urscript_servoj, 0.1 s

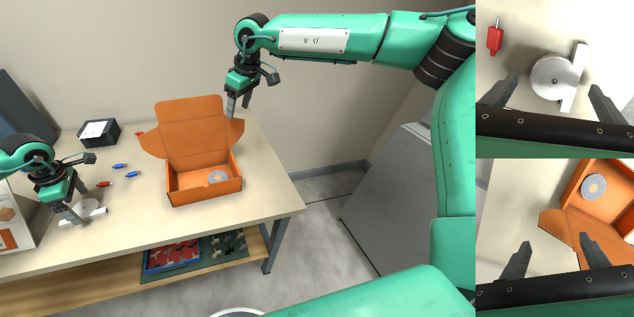R joints 118 33 -109 90 -69 76 -168, 657 -145 232, 15 13 -98, -65 76 0, 71. L joints 100 62 -110 106 -88 79 -37, 554 364 37, -1 0 -100, -98 -17 1, 105. Torso joints 482. Base. Camera 136 -18 527, 71 -17 -69, -23 -97 0
servoj([2.0543, 0.5803, -1.8987, 1.5631, -1.2109, 1.3286, -2.9377]) # right
rq_move(90) # right
servoj([1.7534, 1.0837, -1.9190, 1.8500, -1.5405, 1.3748, -0.6476]) # left
rq_move(12) # left
set_torso([0.482])
set_base([0.000, 0.000, 0.0000])

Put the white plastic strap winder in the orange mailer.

servoj([2.0547, 0.5811, -1.8987, 1.5643, -1.2110, 1.3284, -2.9371]) # right
servoj([1.7223, 1.0822, -1.9261, 1.8463, -1.5644, 1.3435, -0.6442]) # left
set_base([0.000, 0.000, -0.0003])
